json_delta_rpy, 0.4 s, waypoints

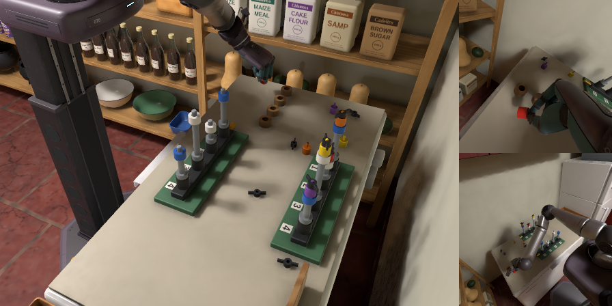R 425 349 76, 2 16 -99, 100 7 3, 0, tips 15 37 124, 16 53 125, 6 44 68, -10 40 60, -21 40 55. Base. Camera 870 -681 739, -36 66 -66, 88 48 0

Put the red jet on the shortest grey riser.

{"arm": {"position": {"x": -0.8, "y": 11.1, "z": 0.0}, "rotation": {"roll": -20.1, "pitch": -1.3, "yaw": -0.6}, "thumb": {"thumb_x": 1.7, "thumb_y": 9.5, "thumb_z": -3.2}, "index": {"index_x": 1.8, "index_y": -9.6, "index_z": -3.8}, "middle": {"middle_x": 0.0, "middle_y": 0.0, "middle_z": -4.2}, "ring": {"ring_x": 0.1, "ring_y": 1.5, "ring_z": -3.7}, "little": {"little_x": -0.1, "little_y": 0.0, "little_z": -2.3}}, "base": {"forward": -0.2, "left": 0.0, "turn_left": 0.0}}
